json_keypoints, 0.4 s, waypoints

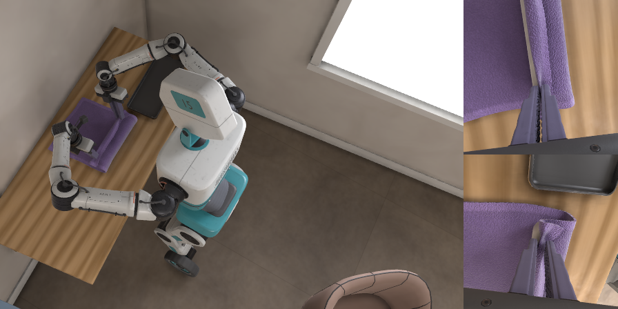R 486 -87 73, -26 13 -96, -96 -10 24, 12. L 467 123 73, -22 -18 -96, -97 -10 24, 4. Base. Camera -224 606 1863, 10 -40 -91, -87 -49 12
{"right": {"points": [517.1, -102.8, 187.8, 501.6, -85.4, 69.0, 470.8, -88.7, 76.8]}, "left": {"points": [493.5, 145.4, 188.2, 455.7, 122.2, 76.0, 478.7, 124.5, 70.3]}, "base": [0.0, 0.0, 0.000]}

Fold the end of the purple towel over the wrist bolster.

{"right": {"points": [517.3, -103.4, 187.9, 540.5, -81.7, 59.3, 432.4, -93.4, 86.8]}, "left": {"points": [493.6, 145.7, 188.1, 422.2, 119.1, 84.3, 512.2, 128.3, 61.9]}}
